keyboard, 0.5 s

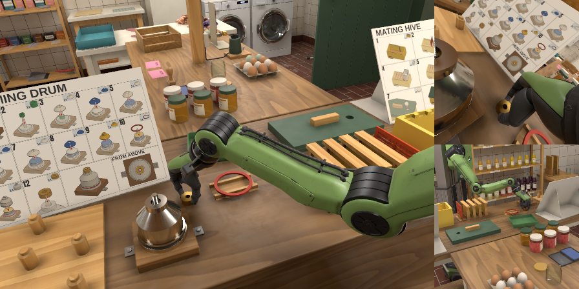R -105 484 566, 0 100 0, -73 0 69, 18, tips 15 23 124, 15 68 125, 6 45 62, -10 44 55. Base. Camera 1362, -4 52 85, 100 7 0

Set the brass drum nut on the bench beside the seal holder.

> f1 z9 thumb 0 -17 3 index -2 19 3 middle 0 0 1
